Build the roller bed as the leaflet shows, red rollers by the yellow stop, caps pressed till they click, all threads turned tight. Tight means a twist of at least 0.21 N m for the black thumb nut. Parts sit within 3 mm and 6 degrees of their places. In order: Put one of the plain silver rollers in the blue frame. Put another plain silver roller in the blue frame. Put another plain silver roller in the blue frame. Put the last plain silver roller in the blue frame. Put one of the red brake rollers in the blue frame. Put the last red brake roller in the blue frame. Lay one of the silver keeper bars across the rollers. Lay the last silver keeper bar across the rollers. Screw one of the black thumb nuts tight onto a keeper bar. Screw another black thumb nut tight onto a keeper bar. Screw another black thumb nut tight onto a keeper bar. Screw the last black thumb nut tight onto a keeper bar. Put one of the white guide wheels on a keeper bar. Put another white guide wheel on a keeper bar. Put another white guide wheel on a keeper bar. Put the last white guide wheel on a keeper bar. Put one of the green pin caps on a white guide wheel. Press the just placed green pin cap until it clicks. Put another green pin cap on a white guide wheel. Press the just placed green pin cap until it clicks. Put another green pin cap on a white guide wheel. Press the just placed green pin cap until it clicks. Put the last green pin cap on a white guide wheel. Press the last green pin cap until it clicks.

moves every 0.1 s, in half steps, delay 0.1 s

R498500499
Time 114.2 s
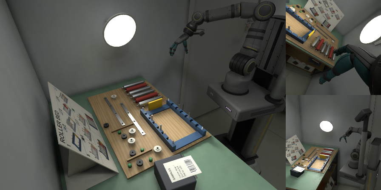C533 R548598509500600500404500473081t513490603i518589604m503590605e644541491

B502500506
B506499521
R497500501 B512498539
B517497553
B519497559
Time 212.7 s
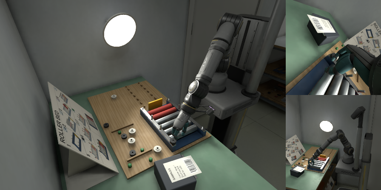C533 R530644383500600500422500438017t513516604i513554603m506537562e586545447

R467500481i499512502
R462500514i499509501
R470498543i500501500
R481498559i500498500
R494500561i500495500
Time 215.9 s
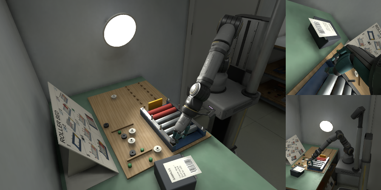C533 R531644379500600500422500438017t513516604i513556604m506537562e585547444

R467498550i500500501
R477498569i500498500
R492500571i499496499
R512500558i499492499
R531500522i500492499
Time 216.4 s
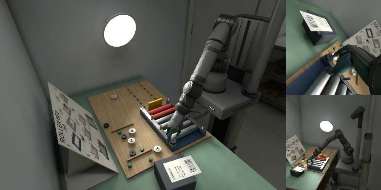C533 R525644385500600500422500438023t513516604i513568606m506537562e582545448

R540500486i500498500
R536500452i500501500
R525500433
R502500430
R480500442i500507501
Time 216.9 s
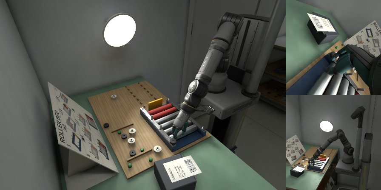C533 R531644383500600500422500438018t513516604i513557604m506537562e587545447

R464500479i500508501
R460498517i500502500
R467498550
R476498570i500499500
R495500571i500497500
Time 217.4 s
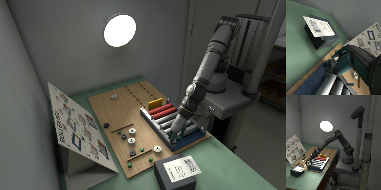C533 R526644379500600500422500438022t513517604i513565605m506537562e582547445

R512500558i500493500
R532500521i500493500
R540500486i500498500
R535500453i500501500
R523500434i500501500
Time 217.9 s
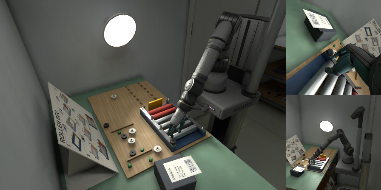C533 R528644387500600500422499438020t513516604i513561605m506537562e586544449

R502500430i500504500
R482500443i500508501
R465500480i500507501
R460498517i500502500
R466498549
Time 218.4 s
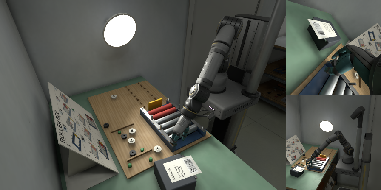C533 R529644376500600500422500438021t513517604i513564605m506537562e584547443

R477498569i500499500
R492500571i499497500
R508500565i499492499
R530500524i500491499
R539500487i500498500
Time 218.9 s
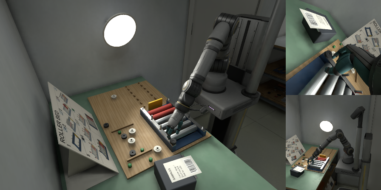C533 R525644387500600500422499438021t513516604i513564605m506537562e583544449

R535500453i500501500
R523500434
R502498430
R480500442i500508501
R464500479i499507501
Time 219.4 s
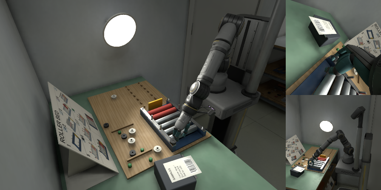C533 R531644380500600500422500438018t513516604i513557604m506537562e587546445

R461500513i500501500
R463502521i500499500
R465506513
R473506504
hold
